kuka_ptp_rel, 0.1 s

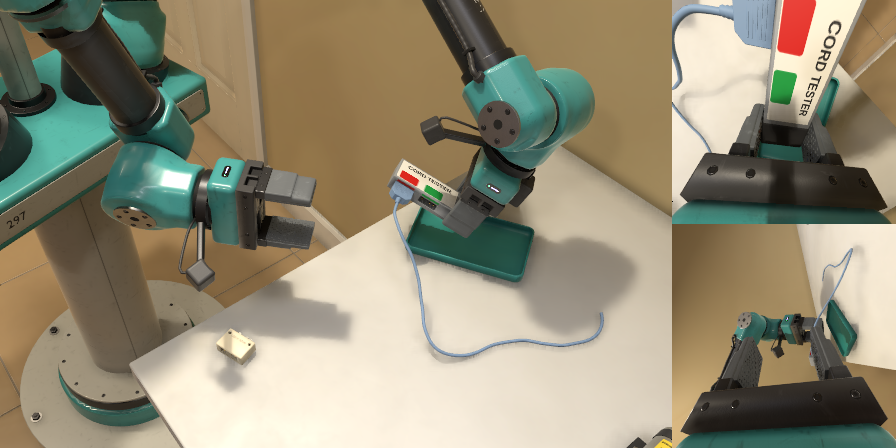R joints -21 45 134 -6 -77 -107, 596 -20 164, 87 49 -4, -4 -2 -100, 60. L joints -5 56 70 -4 73 29, 701 183 75, -32 -23 -92, -33 94 -12, 46. Camera 973 -441 731, -43 55 -72, 78 62 1

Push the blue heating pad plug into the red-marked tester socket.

R: PTP_REL {A1 -0.35, A2 -0.99, A3 -0.02, A4 2.24, A5 2.52, A6 -0.43}
L: PTP_REL {A1 -0.20, A2 -0.55, A3 1.54, A4 -3.08, A5 -3.62, A6 0.19}
L: GRIP(35.6)
